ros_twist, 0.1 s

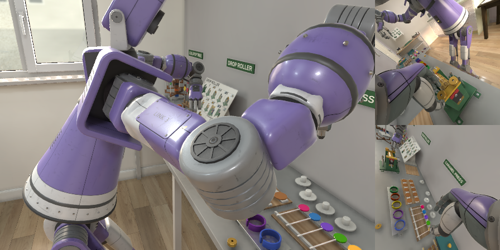R 422 -349 394, 1 0 -100, 76 64 0, 37, tips 15 21 124, 23 73 125, 6 73 125, -10 40 66. L 431 420 191, 0 -1 -100, 34 94 -1, 34, tips 14 -22 124, 23 -71 125, 6 -72 125, -10 -40 66. Base. Camera -26 -740 592, 32 88 -35, 94 -34 1

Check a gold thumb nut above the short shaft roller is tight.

right_twist: {linear: {x: 0.000, y: 0.000, z: 0.000}, angular: {x: 0.00, y: 0.00, z: 0.00}}
right_gripper: {position: 0.037}
right_thumb: {thumb_x: 0.000, thumb_y: 0.000, thumb_z: 0.000}
right_index: {index_x: 0.000, index_y: 0.000, index_z: 0.000}
right_middle: {middle_x: 0.000, middle_y: 0.000, middle_z: 0.000}
right_ring: {ring_x: 0.000, ring_y: 0.000, ring_z: 0.000}
left_twist: {linear: {x: -0.053, y: 0.006, z: 0.000}, angular: {x: 0.01, y: -0.01, z: 1.14}}
left_gripper: {position: 0.034}
left_thumb: {thumb_x: 0.000, thumb_y: 0.000, thumb_z: 0.000}
left_index: {index_x: 0.000, index_y: 0.000, index_z: 0.000}
left_middle: {middle_x: 0.000, middle_y: 0.000, middle_z: 0.000}
left_ring: {ring_x: 0.000, ring_y: 0.000, ring_z: 0.000}
cmd_vel: {linear: {x: 0.000, y: 0.000}, angular: {z: 0.00}}
